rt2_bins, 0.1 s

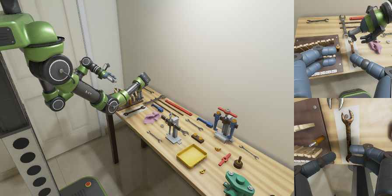R 647 67 967, 1 20 -98, -4 -98 -20, 25, tips 0 -22 130, 12 20 130, -12 21 131. L 538 170 1111, 75 -16 -64, -21 -98 0, 25, tips 0 22 129, 12 -20 131, -12 -20 131. Base. Camera -20 -980 1679, 51 70 -50, 80 -60 -2

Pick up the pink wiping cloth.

0 128 128 128 128 128 128 203 128 128 129 128 129 129 128 129 129 128 128 128 128 128 128 204 128 128 128 128 128 128 128 128 128 128 128 128
